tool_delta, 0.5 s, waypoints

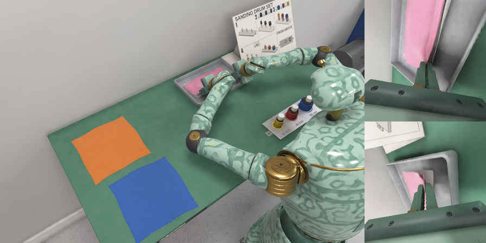R 256 922 1085, -38 76 52, 44 64 -63, 6. L 100 922 976, -37 77 53, 44 64 -62, 3. Base. Camera 958, 0 76 65, 100 0 0

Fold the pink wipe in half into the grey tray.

R500503499500500500502 L500502499500500500502 B500500500
